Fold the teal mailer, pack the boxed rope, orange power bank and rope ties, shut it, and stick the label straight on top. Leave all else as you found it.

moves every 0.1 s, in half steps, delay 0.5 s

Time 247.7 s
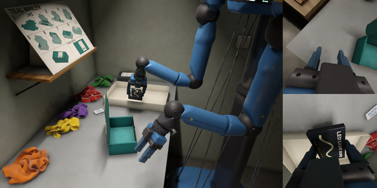C529 R487650519481596521402482496084e573621513 L498649395445582483471500596050e607621410

R493512385503496490500
R500514383503496489500
R502514384503496490500
R501514385501496490500
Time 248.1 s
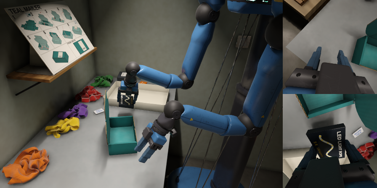C529 R476651496482596521402483493084e560618507 L498649395445582483471500596050e607621410

R501514394501498490500
R501508434502498492500
hold
R500498500
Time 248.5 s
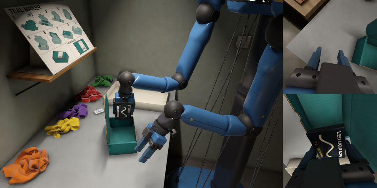C529 R476654471489596524401491490084e550614495 L498649395445582483471500596050e607621410

R501498502498500501500
hold
hold
R492532498
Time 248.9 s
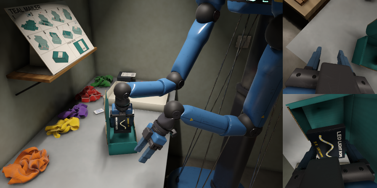C529 R476656455494596526401497488084e544609487 L498649395445582483471500596050e607621410

R489566497
R492576498499500502500
R496570499
R500558500
